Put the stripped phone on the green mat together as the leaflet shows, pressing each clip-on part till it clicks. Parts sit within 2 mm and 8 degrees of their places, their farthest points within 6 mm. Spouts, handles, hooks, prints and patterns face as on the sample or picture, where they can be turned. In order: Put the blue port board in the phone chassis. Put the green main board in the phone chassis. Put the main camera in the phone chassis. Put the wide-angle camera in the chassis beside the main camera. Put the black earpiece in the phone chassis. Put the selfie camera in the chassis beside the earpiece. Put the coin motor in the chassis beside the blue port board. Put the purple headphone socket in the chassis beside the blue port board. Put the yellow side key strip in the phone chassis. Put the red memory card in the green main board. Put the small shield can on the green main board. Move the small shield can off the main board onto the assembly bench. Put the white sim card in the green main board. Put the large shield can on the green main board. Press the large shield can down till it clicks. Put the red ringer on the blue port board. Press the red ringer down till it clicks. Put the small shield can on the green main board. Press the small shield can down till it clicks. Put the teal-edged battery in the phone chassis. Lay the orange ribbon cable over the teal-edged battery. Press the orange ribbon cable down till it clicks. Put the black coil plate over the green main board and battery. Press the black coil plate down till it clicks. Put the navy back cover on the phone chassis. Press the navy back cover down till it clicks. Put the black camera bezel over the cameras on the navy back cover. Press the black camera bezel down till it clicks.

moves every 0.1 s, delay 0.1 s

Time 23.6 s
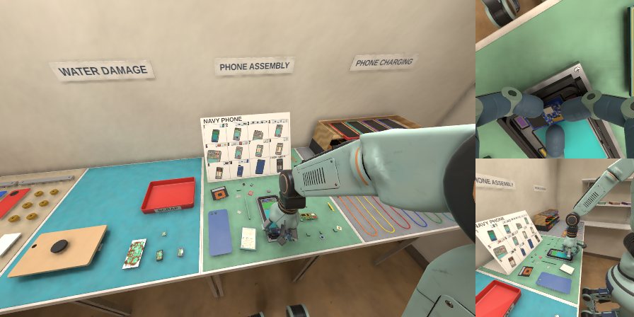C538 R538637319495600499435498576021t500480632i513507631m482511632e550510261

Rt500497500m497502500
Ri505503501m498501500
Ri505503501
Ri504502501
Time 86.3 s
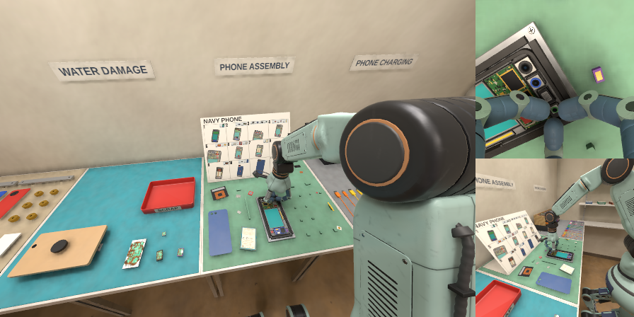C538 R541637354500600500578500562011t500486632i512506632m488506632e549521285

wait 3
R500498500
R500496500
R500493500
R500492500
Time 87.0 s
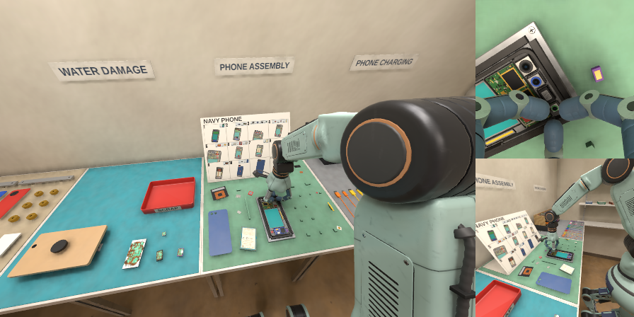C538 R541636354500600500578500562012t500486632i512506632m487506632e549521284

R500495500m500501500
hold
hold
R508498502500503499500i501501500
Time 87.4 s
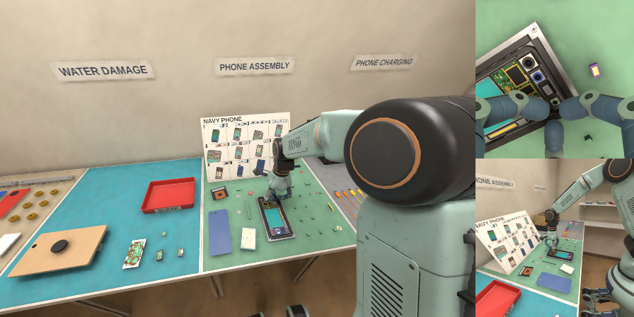C538 R541634354500600500578500562012t500486632i512506632m487507632e549520283

R518496504500508499500
R528497506500512499500
R534499507500515498500
R537500508500517498500
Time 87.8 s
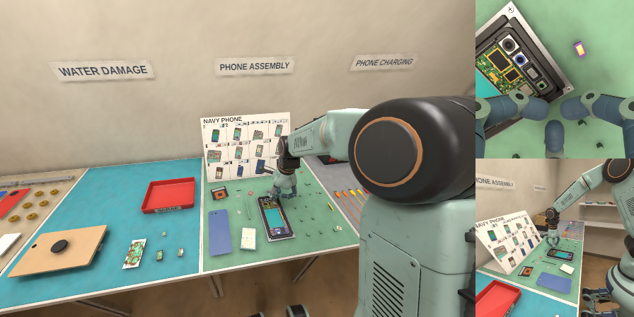C538 R548632355501600500584499554013t500486632i513507632m487507632e551520283

R539500508500518498500
R539500508500517498500
R538501508500517497500
R538500509501517497500
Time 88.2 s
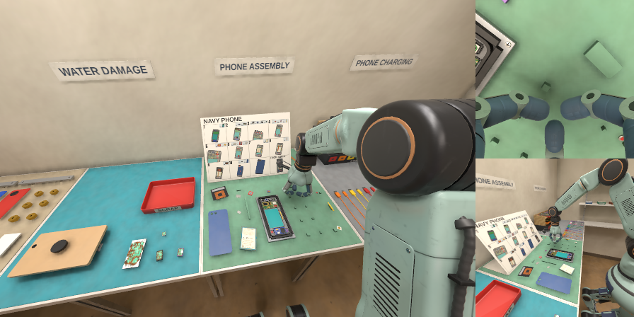C538 R567633359504600499596497527013t500486632i513507632m487507632e557523287

R538500509501517497500
R538501508501517497500
R536502508501516498500
R529506506501513498500
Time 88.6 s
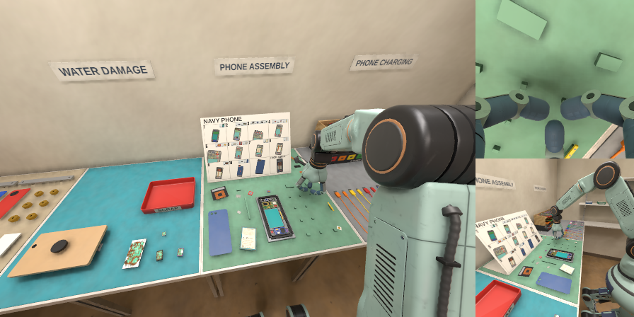C538 R584633363507600499600493501013t500486632i513507632m487507632e562526291

R520509504501509498500
R510507502501505499500
R503502501
R500500500
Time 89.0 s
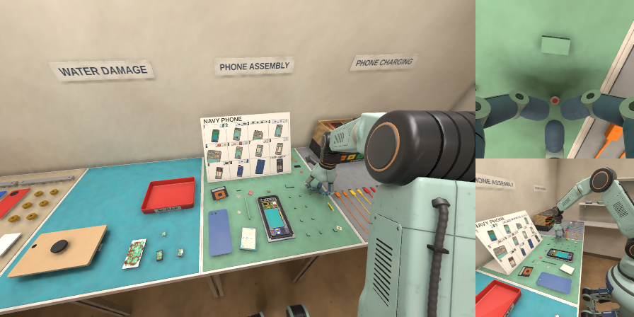C538 R591636364508600499599492490013t500486632i513507632m487507632e564528293

hold
hold
R500502500
R501505500
R501506499
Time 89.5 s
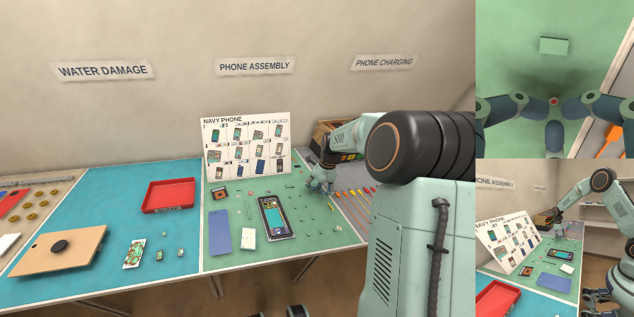C538 R591636364508600499599492490013t500486632i513507632m487507632e565529294

R500505499
R500505500
R500505501
R500505500
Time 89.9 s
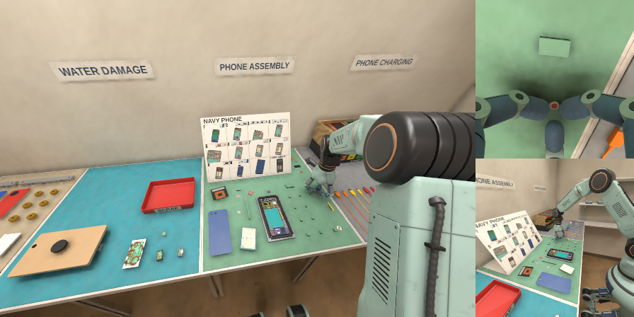C538 R591638364508600499599492490013t500486632i513507632m487507632e565529294

R500505500
R500504500
R500503500
hold
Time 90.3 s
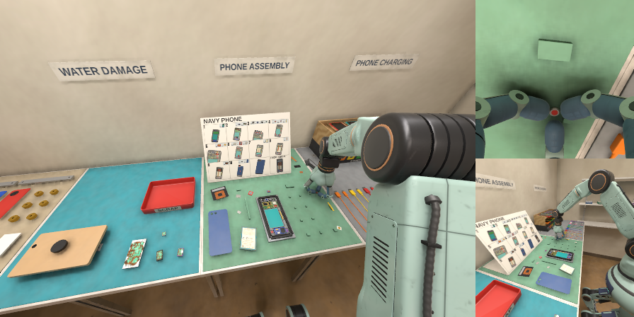C538 R591640364508600499599492490013t500486632i513507632m487507632e565530295

Rt500499501
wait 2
Rt500504501i496498500m504498500
hold
Rt500504501i496498500m504498500
Rt500504500i496498500m504498500
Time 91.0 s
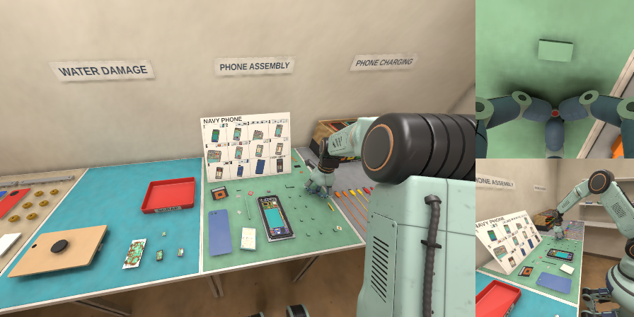C538 R591641364508600499599492490008t500489632i511506633m490506633e565530295

Rt500502500i499500500m501500500
Rt500501499i497498498m503498498
Rt500501498i497498497m503498497
hold
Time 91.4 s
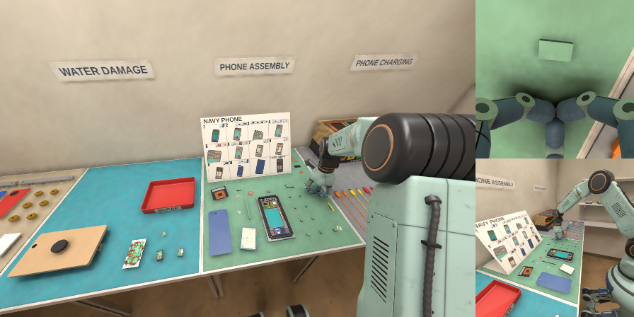C538 R591640364508600499599492490005t500491632i509505633m491505633e565530295

hold
hold
R500497500
R499493500
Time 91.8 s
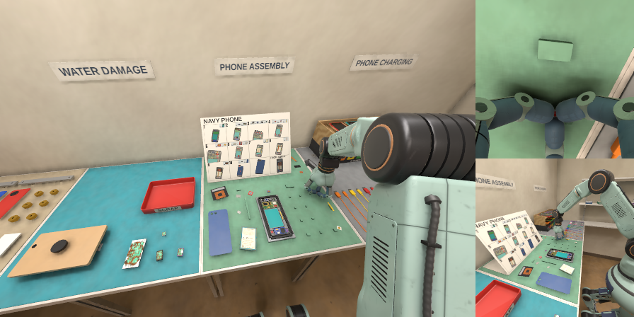C538 R591641364508600499599492490005t500490632i509505632m491505632e565530295

R496485497499498500500
R490479492499494500500
R478483483499485501500
R466491474498478502500
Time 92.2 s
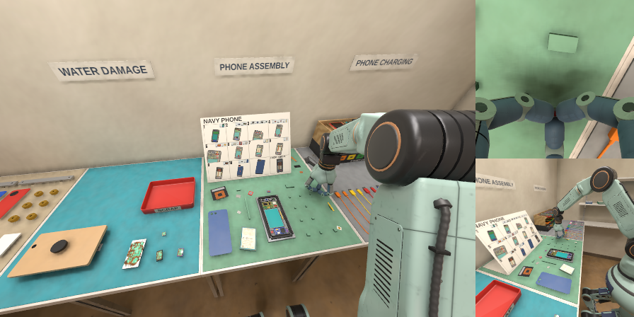C538 R588634362508600499600492497004t500490632i509505632m491505632e562525289

R461496470498475502500
R460499469498475502500
R460500469498475502500
R460500469498474502500
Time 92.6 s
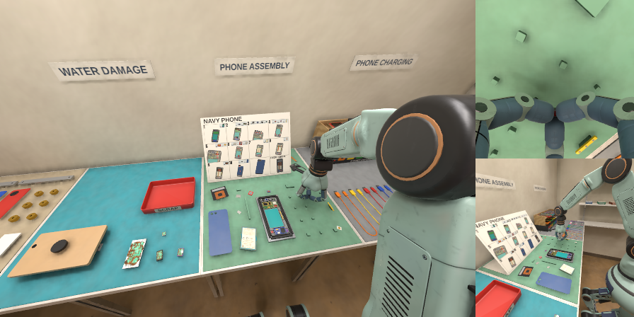C538 R571632349506600499594494534004t500490632i509505632m491505632e555517278

R460500469498474503500
R460500469499475503500
R460500468499474503500
R460500469499474502500
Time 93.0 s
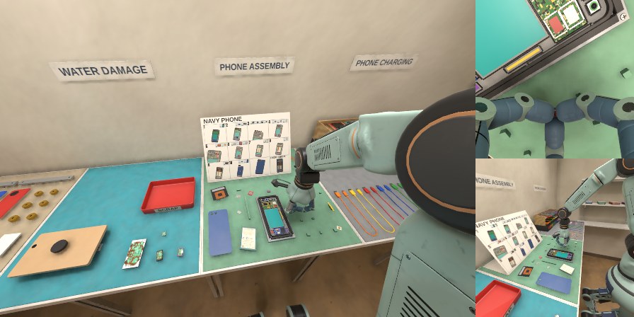C538 R555632337504600500577497564004t500490632i509505632m491505632e552514270

R460500470499475502500
R462501471499476503500
R470507476499481503500
R480511484499487502500
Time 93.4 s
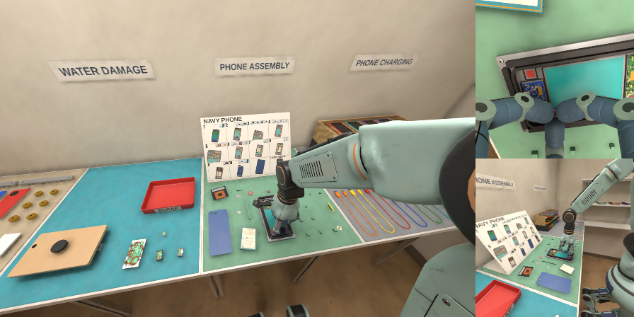C538 R536633322501600500544499590004t500490632i509505632m491505632e550510260

R490508493499494501500
hold
hold
R501500500500500500500
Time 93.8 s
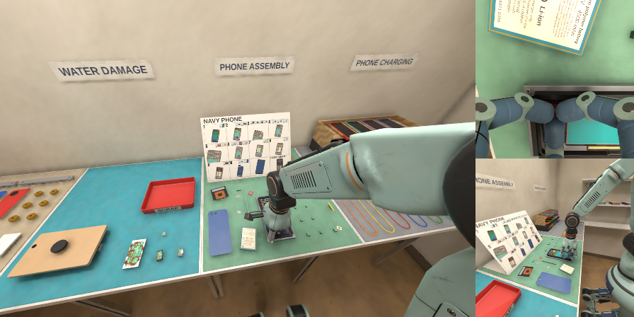C538 R533636319500600500536500593004t500490632i509505632m491505632e549510261

hold
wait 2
R500501501
R500502501500500501500
R500502500
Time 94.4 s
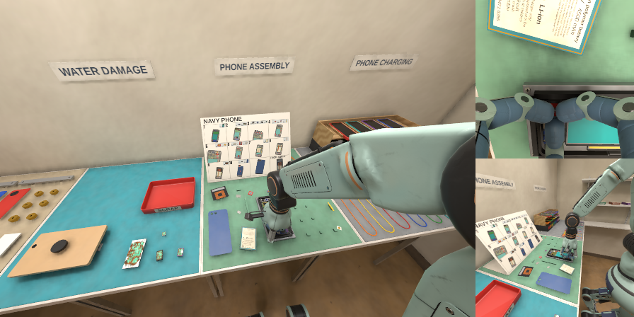C538 R533636319500600500536500593004t500490632i509505632m491505632e549510261

R500502500
R500502500
hold
hold
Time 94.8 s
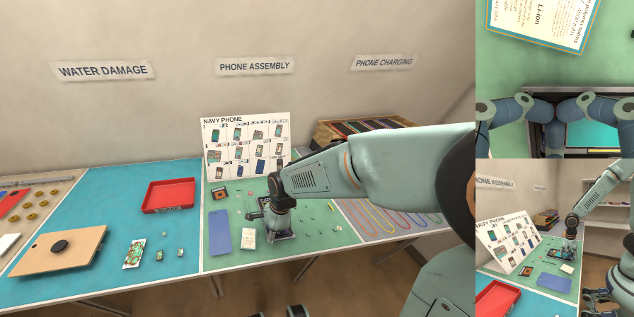C538 R533637319500600500536500593004t500490632i509505632m491505632e549511262

hold
hold
R500500499
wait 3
Rt500501499i499499499m501499499
Rt500501500i499500500m501500500
Rt500498500i502501500m498501500
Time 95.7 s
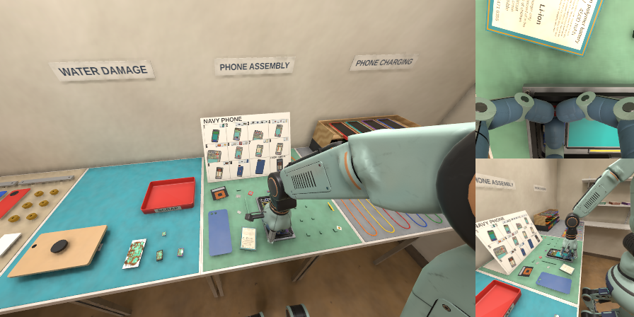C538 R533637319500600500536500593005t500490632i509505632m491505632e549511262

Rt500497500i503502500m497502500
hold
Rt500497500
hold
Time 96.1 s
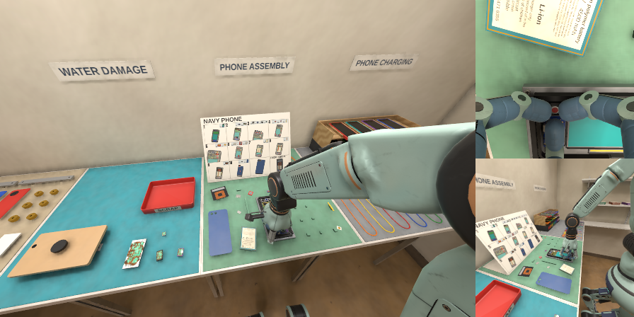C538 R533637319500600500536500593011t500486632i512507632m488507632e549511262

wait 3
R499498500
R499496500
R500494500
R500492500
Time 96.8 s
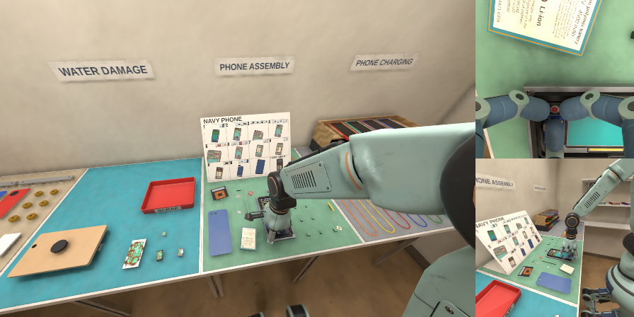C538 R532636319500600500536500593012t500486632i512507632m488507632e549510261

hold
R500498500
hold
hold
R501498509501503500500t500496500i503502500m497502500
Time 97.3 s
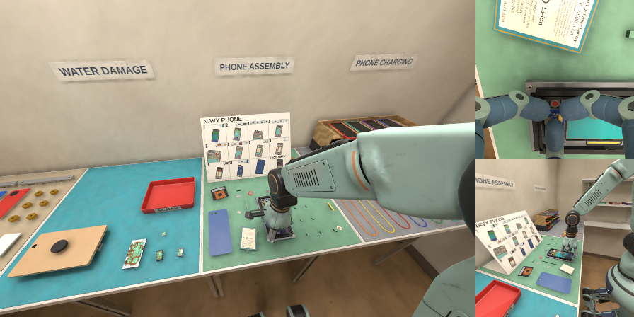C538 R533634319500600500536500593012t500486632i512507632m488507632e550510259

R502496520501507499500
R502497531501512498500
R503499539501515498500
R504500543502517498500
